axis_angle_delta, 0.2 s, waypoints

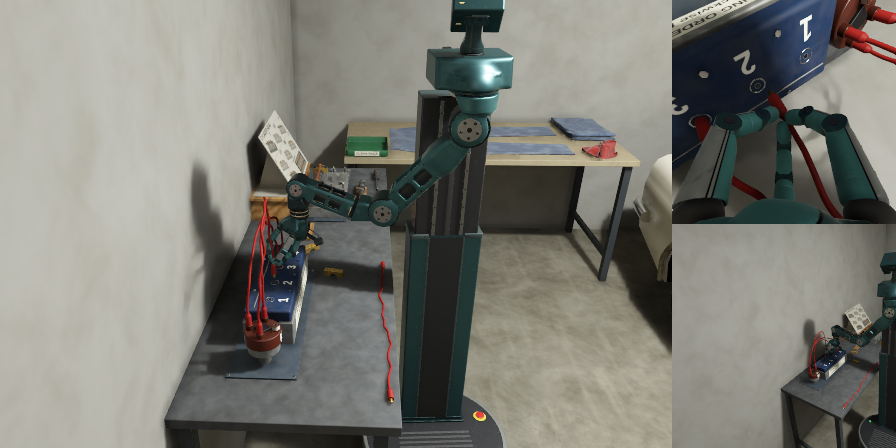R 23 -546 204, 38 -53 -76, 46 -60 65, 6, tips 0 -16 152, 9 5 149, -6 4 147. Base. Camera 1525 -385 1069, -90 2 -44, 2 100 -1

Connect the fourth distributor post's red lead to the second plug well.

position: 0.0 0.0 -0.2; rotation: 0.06 1.00 0.00 1.0; gripper: 0.9; thumb: 0.0 -0.2 0.1; index: -2.0 -1.2 -1.6; middle: 1.4 -0.8 -1.0
base: 0.0 0.0 0.0
